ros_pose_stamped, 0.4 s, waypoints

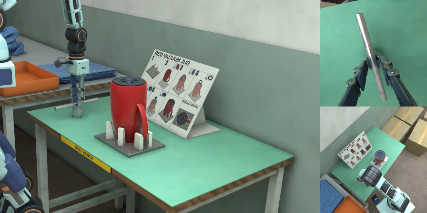R 378 116 794, 0 0 -100, -32 95 0, 32. Base. Camera -118 -1653 1391, 43 85 -32, 90 -44 5
pose: {position: {x: 0.3781, y: 0.1159, z: 0.7936}, orientation: {x: -0.162, y: 0.987, z: 0.001, w: 0.002}}
gripper: {position: 0.0320}
base: {forward: 0.0000, left: 0.0000, turn_left: 0.000}

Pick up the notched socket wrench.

pose: {position: {x: 0.3777, y: 0.1161, z: 0.7925}, orientation: {x: -0.160, y: 0.987, z: -0.002, w: 0.004}}
gripper: {position: 0.0220}
base: {forward: 0.0000, left: 0.0002, turn_left: 0.000}
